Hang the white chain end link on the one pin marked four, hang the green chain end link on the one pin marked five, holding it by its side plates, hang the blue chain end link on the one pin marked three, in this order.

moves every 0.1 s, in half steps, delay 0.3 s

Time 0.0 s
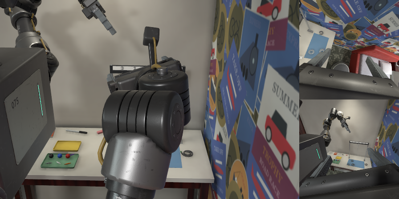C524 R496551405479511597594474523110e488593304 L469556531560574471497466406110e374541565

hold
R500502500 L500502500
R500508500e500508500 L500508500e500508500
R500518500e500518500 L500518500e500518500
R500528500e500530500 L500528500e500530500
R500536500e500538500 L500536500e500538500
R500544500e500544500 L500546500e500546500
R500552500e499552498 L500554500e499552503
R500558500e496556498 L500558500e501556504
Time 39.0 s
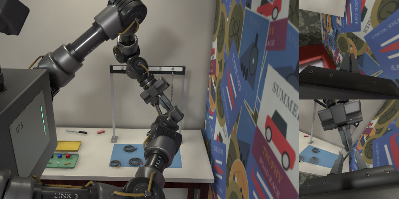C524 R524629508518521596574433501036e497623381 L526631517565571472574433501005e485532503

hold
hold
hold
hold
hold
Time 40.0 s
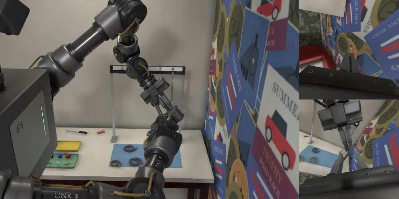C524 R524629508518521596574433501036e497623381 L526631517565571472574433501005e485532503

R504504517e499486517
R504504524e500478522
R505502526e499478524
R502504525e498484526
R506504520e497486521
R503502512
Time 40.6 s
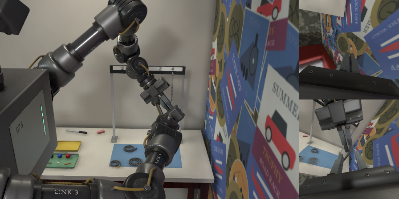C524 R525629511518521596574433501036e496620385 L526631517565571472574433501005e485532503

hold
hold
R499500498500500500464
hold
hold
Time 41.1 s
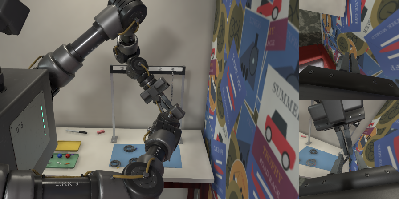C524 R526630515518521596574433501036e496618388 L526631518565571472574433501005e485532503

hold
hold
hold
hold
hold
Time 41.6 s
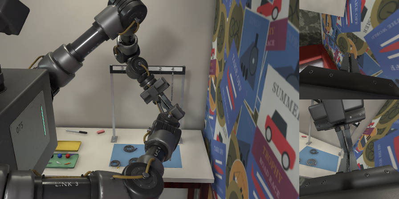C524 R526630515518521596574433501006e496618387 L526631517565571472574433501005e485532503

hold
hold
hold
L500500500500500500521
hold
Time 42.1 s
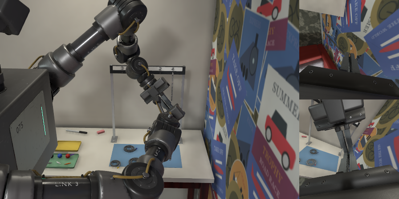C524 R526630515518521596574433501005e496618387 L526631517565571472574433501005e485532503

hold
hold
hold
hold
R498498501502504511500
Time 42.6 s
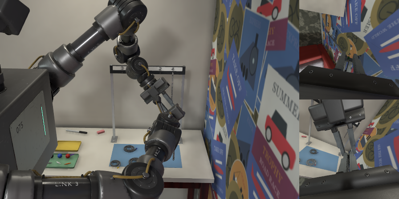C524 R526630515518521596574433501005e496618387 L526631518565571472574433501026e485532503

R500498500506508537500
R498500501511514567500
R500500500518520591500
R497500499521524606500 L501500497
R499498498521526614500
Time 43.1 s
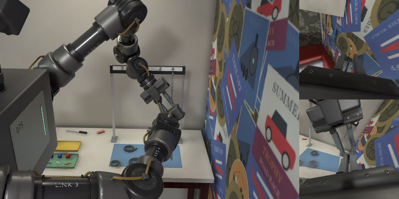C524 R526630515519522596580441498005e496619388 L526631518565571472574433501026e485532503

R500500500520526609500
R500500500518524599500
R500500500514518582500e483520514 L498500501
R500498500512514564500
R500498500509510542500e498502501 L500500500
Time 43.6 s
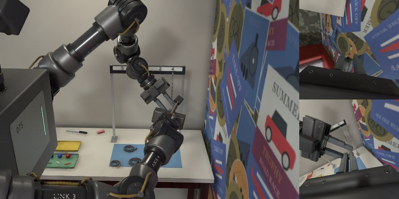C524 R526630515518521596594526476005e490630392 L527631517565571472574433501026e485533503

R499500498505506526500
R499498498503502512500
R499500498501500504500
hold
hold
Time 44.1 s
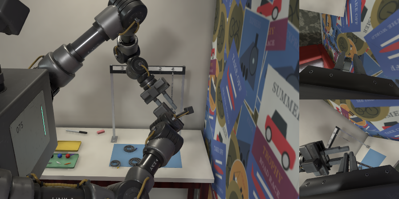C524 R526630515519522596566569472005e487633394 L526631517565571472574433501026e485533503

hold
hold
hold
hold
hold
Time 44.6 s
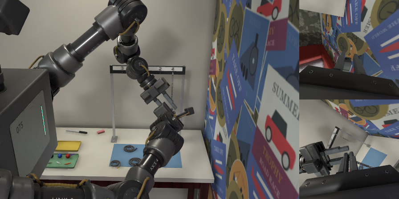C524 R526630515518522596565571472005e487633394 L526631517565571472574433501026e485533503

hold
hold
hold
hold
hold
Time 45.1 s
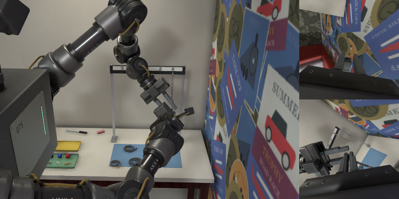C524 R526630515518522596565571472005e487633394 L526631517565571472574433501026e485533503

hold
hold
hold
hold
hold
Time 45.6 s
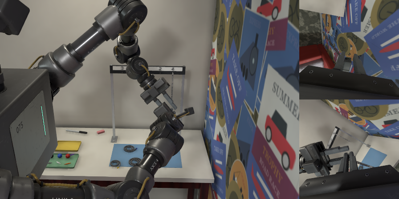C524 R526630515518522596565571472005e487633394 L526631517565571472574433501026e485533503

hold
hold
hold
hold
hold
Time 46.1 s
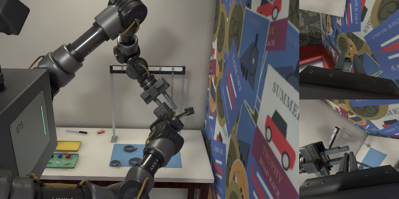C524 R526630515518522596565571472005e487633394 L526631517565571472574433501026e485533503

hold
hold
hold
hold
hold
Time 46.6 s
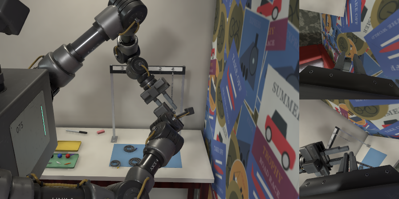C524 R526630515518522596565571472005e487633394 L526631517565571472574433501026e485533503

hold
hold
hold
hold
hold
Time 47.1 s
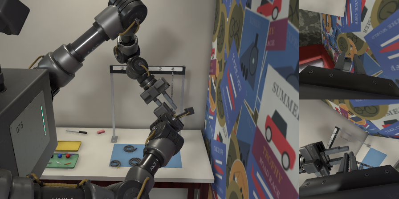C524 R526630515518522596565571472005e487633394 L526631517565571472574433501026e485533503

hold
hold
L500500500498498501497
L500500500494494502490
L497500499492490503500
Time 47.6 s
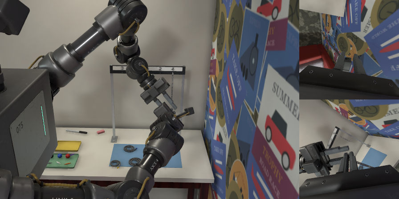C524 R526630515518522596565571472005e487633394 L526631517565571472574433501026e485533503

L497502499491490504497
L497502499491490504500
L500500500492494503500
L500500500497496502500
hold
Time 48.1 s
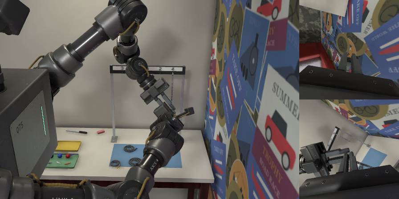C524 R526630515518522596565571472005e487633394 L526631517565571472575434508013e485533503

hold
hold
L500498500500500500487
hold
hold
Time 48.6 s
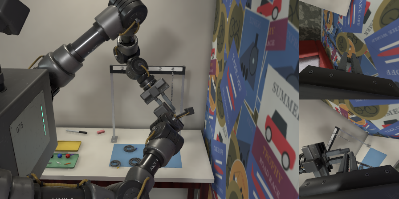C524 R526630515518522596565571472005e487633394 L526632518565571472576436513013e485533504

L499500498
hold
hold
hold
hold
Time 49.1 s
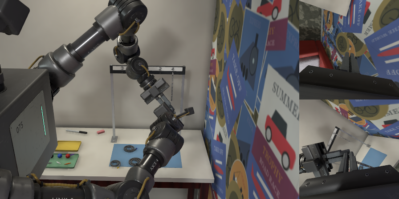C524 R526630515518522596565571472005e487633394 L526632518565571472576436513003e485533503

hold
R500498500500500500531
hold
hold
hold
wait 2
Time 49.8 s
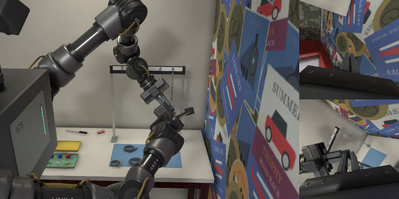C524 R526630515518522596565571472018e487633394 L526632517565571472576436513003e485533503

R498498489 L499502510
R494494473 L502508528503500501500
R493490450 L503512548509498503500
R495488431 L506512559518494509500
R498488425 L507508565528492513500
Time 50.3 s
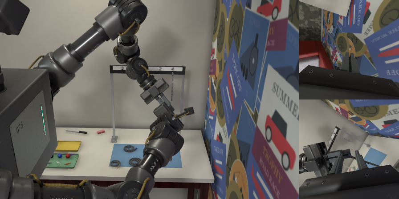C524 R525630514518522596565571472036e488633393 L526632519565571472576436513003e485533504

R503490436 L507504568534490515500
R503494457 L503502570538490518500
R501498483500500500500 L499502570538490518500e518512440
L495498571537492516500
R499498503 L489494570537492516500
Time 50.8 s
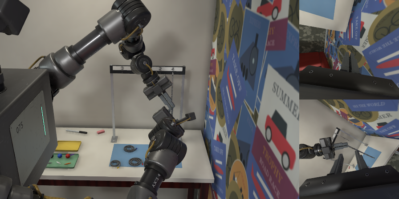C524 R525627498518522596565571472036e490638380 L528634534559580490581442505003e488535500

L483488564537494516500
L480484559540494517500
L476482557539494515500
L473480557539492515500
L470478556539492515500
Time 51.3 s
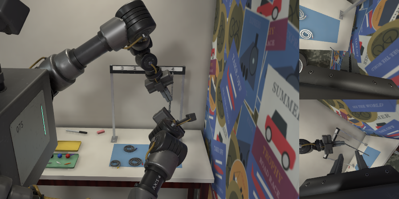C524 R525627498519522596565571471036e490638378 L525633553545586523589455492003e493541484

L470478556539492515500
L471476553538492513500
L470474552538492513500
L467474551541490514500e515548461
L468474550539488512500e514552464
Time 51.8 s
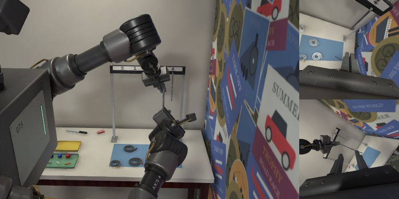C524 R525627497519522596565571471036e490638378 L519628565534580550594469486003e496547474

L466472549538486513500e517560467
L466472549537486512500e518568473
L467472548538488510500e518570481
L467472548539488512500
L468470546538486513500
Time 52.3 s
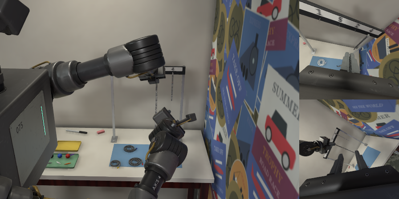C524 R525627497519522596565571471036e490638378 L511621578520562576598484487003e499559466

L468472543537486512500
L473478539533490509500
L480486538526492507500
L487498538518494505500
L493508533
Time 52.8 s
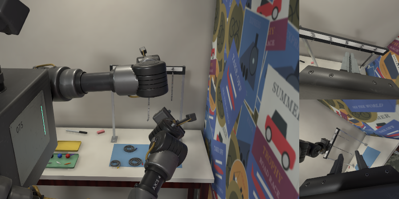C524 R525627497519522596565571471036e490638378 L503615590506536593600497495003e504577463

L497512524504500499500
hold
hold
hold
L500498500
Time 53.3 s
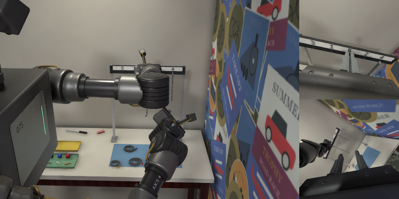C524 R525627498519522596565571471036e490638378 L501615598502526596600500498003e506588467

hold
hold
hold
hold
hold
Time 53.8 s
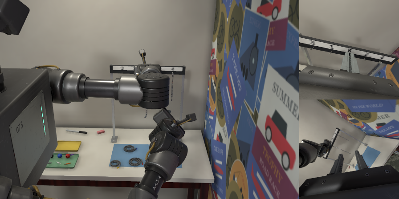C524 R525627497519522596565571471036e490638378 L501615598502526597600500498003e506589468

hold
hold
hold
hold
hold
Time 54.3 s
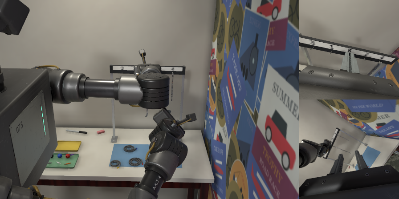C524 R525627497519522596565571471036e490638378 L501615598502526597600500498003e506589468

hold
L499502503
L500504507501500502500
L499506510
L499506510
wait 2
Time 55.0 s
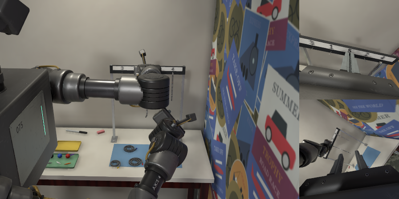C524 R525627497519522596565571471036e490638378 L501616598502526597600500498003e506589469

hold
hold
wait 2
Le499480503
Le499458506
Le498444511
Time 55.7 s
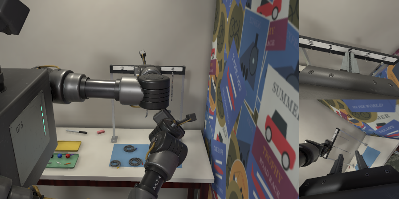C524 R525627497519522596565571471036e490638378 L501616599502526597600500498003e506590470

Le497442517
L500500500e496444515
L501502502500498500500e496456515
L501502504
L502502506
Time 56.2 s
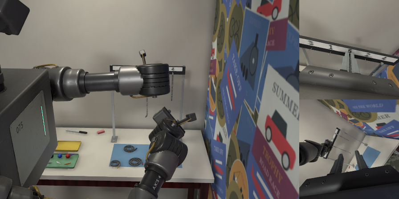C524 R525627497519522596565571471036e490638378 L501616599502526597600500498003e506581472

R500500500 L502504506
L500504507
L498504508
L498504508502500499500
L499504506507500500500
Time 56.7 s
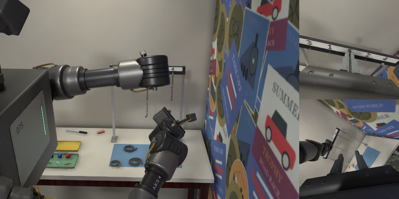C524 R525627497519522596565571471036e490638378 L502617601501526597600500499003e506576475

L501502504514500500500
L501500504517500501500
L501500504516500499500
L499500503513500498500
L500500500
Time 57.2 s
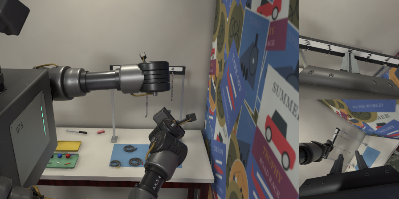C524 R525627497519522596565571471036e490638378 L502618603501520598600500499003e506580476

L500500500503502501500
hold
hold
hold
hold
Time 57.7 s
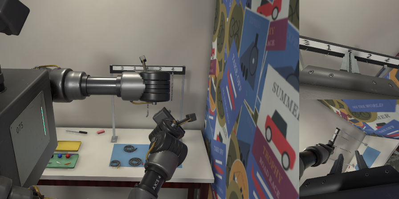C524 R525627497519522596565571471036e490638378 L502618603502512599600500498003e507588475

hold
L499498498500500500531
hold
hold
L500500500
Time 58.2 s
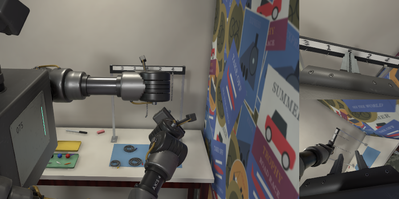C524 R525627497519522596565571471036e490638378 L502618603502513599600500498004e507588475

hold
hold
L499500496
L499496481
L499494462498500501506e494488466
L496508447492502503500e492478452
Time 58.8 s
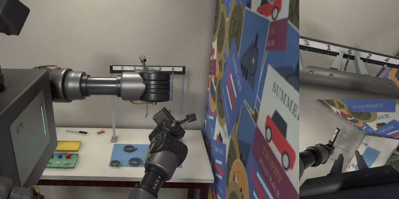C524 R525627497519522596565571471036e490638378 L502618603502512599600500498034e507588475

L492530441486504504518e491478461
L488564460476508507500
L486592483468512509507
L486604500465514512500
L486608500463514513500
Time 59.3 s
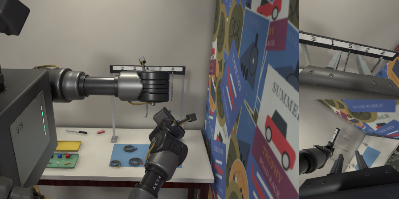C524 R525627497519522596565571472036e490638378 L501620594503517598600502496053e506585467

L486606497463514510500e506486563
L487602494463516510500
L484600494463518510500
L485600496463518510500
L485602496464518507500
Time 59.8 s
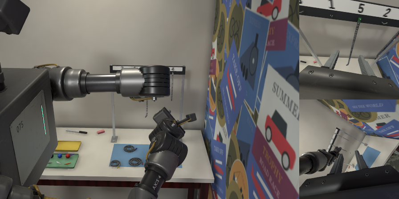C524 R525627498519522596565571471036e490638378 L497645592511545589598508484060e507583476

L485602496464520507500e492498599
L484600494464520507500e487506603
L484600491466520506500e482516606
L483602492466520506500e476528605
L484602491467520505500e472536603
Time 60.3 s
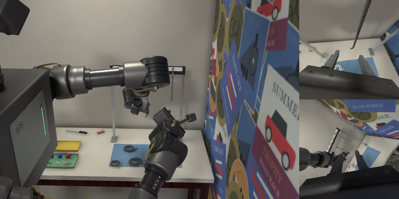C524 R525627497519522596565571471036e490638378 L494670590518570569594509466060e507583497

L488600493472518504500e473556578
L489596495481512503500e484586537
L495578496489506502500e493584507
L498552497496502501500e497566492
L501524497e499536491
